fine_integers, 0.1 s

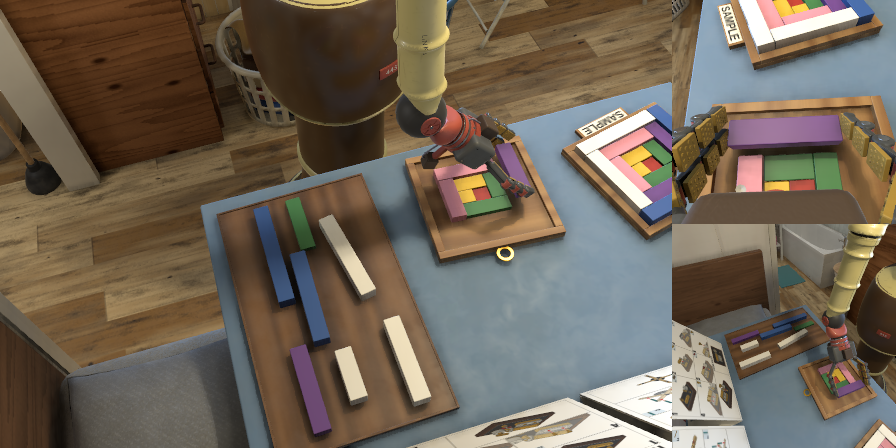R 546 13 65, 32 62 -71, 89 -46 0, 118. Camera 966 -683 1046, -46 30 -84, 62 78 -6
54574,1309,6479,-22115,-13461,-9039,11805

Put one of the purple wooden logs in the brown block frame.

54636,1331,6139,-22024,-13518,-9065,11010
